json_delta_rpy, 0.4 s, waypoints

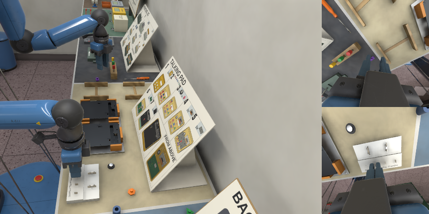R 346 -306 43, 0 0 -100, -2 -100 0, 6. L 448 264 106, 3 1 -100, -72 -70 -3, 28. Base. Camera 420 -825 667, 24 77 -58, 97 -22 12

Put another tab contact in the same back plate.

{"right": {"position": {"x": 0.4, "y": 0.0, "z": -6.5}, "rotation": {"roll": 0.0, "pitch": 0.0, "yaw": 0.5}, "grip": 0.09}, "left": {"position": {"x": 0.1, "y": 0.1, "z": -0.1}}, "base": {"forward": 0.0, "left": -0.1, "turn_left": 0.0}}
